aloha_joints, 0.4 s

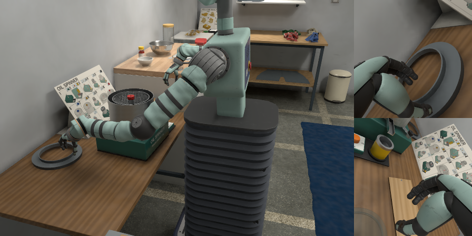R joints -5 66 5 112 104 -73 -11, 378 -383 911, -1 0 -100, 72 69 -1, 40, tips 12 13 104, 20 65 105, 5 65 105. L joints 40 34 -26 59 60 -42 5, 638 290 802, 17 -5 -98, -95 26 -17, 47, tips 13 -10 104, 20 -69 105, 5 -69 105. Torso joints 286. Base. Camera -149 1238 1501, 26 -86 -43, -96 -29 -1
[0.691, 0.595, -0.450, 1.022, 1.045, -0.734, 0.087, 0.58, 0.013, -0.010, 0.104, 0.020, -0.069, 0.105, 0.005, -0.069, 0.105, -0.086, 1.151, 0.081, 1.961, 1.818, -1.267, -0.184, 0.49, 0.012, 0.013, 0.104, 0.020, 0.065, 0.105, 0.005, 0.065, 0.105, 0.286, 0.000, 0.000, 0.000]

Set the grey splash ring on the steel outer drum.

[0.704, 0.555, -0.466, 0.897, 1.086, -0.638, -0.041, 0.56, 0.013, -0.012, 0.104, 0.020, -0.068, 0.105, 0.005, -0.068, 0.105, -0.086, 1.150, 0.082, 1.961, 1.818, -1.267, -0.184, 0.49, 0.012, 0.012, 0.104, 0.020, 0.065, 0.105, 0.005, 0.065, 0.105, 0.286, 0.000, 0.000, 0.000]
